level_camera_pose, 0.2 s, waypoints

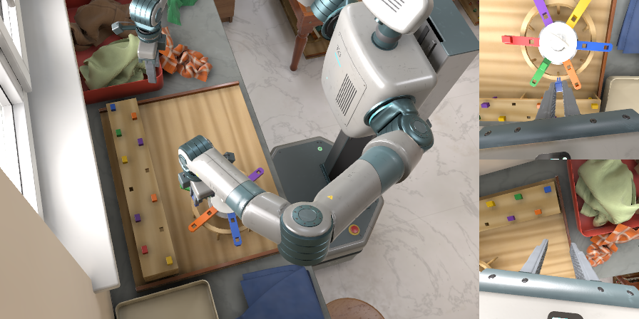R -174 1242 941, 0 100 0, 7 0 100, 52. L -28 1284 543, -1 100 0, 44 0 -90, 15. Base. Camera 1465, 7 89 46, 100 -7 0
R456811485500600500507500600052 L493821386499600500544500410015 B500500500

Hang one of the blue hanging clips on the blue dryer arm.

R456810485500600500507500600052 L501821379500600500574500432000
